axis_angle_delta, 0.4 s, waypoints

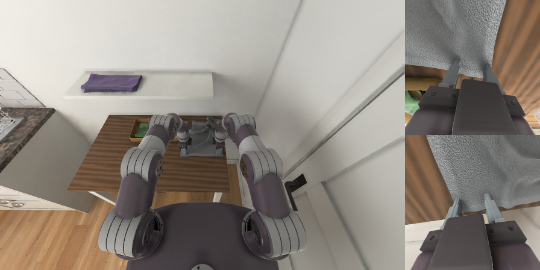R 543 -104 16, 1 1 -100, 100 0 1, 53. L 542 112 16, 0 0 -100, -99 15 0, 54. Base. Head 0 52. Camera 18 0 846, 61 0 -79, 0 -100 0

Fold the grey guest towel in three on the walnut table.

right position: -0.2 0.0 -0.2; rotation: -0.18 -0.91 0.38 0.3; gripper: 5.0
left position: 0.0 0.0 -0.4; rotation: 0.22 -0.96 -0.17 0.4; gripper: 4.9
base: 0.0 0.0 0.0
